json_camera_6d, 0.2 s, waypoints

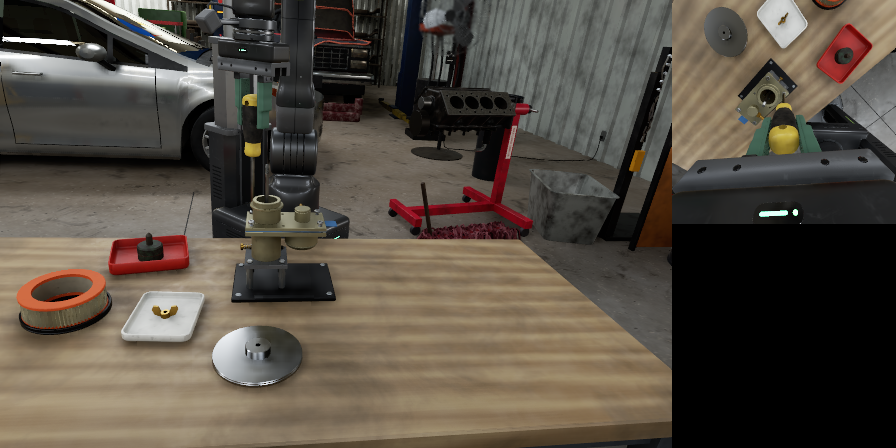R -137 -173 761, -7 92 38, -84 -26 47, 32. Base. Camera 439, 7 -92 -39
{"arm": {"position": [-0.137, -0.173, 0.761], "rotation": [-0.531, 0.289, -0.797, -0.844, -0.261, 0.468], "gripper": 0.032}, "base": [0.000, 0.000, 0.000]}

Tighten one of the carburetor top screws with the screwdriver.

{"arm": {"position": [-0.135, -0.171, 0.762], "rotation": [-0.878, 0.131, -0.459, -0.473, -0.376, 0.797], "gripper": 0.022}, "base": [0.000, 0.000, 0.000]}
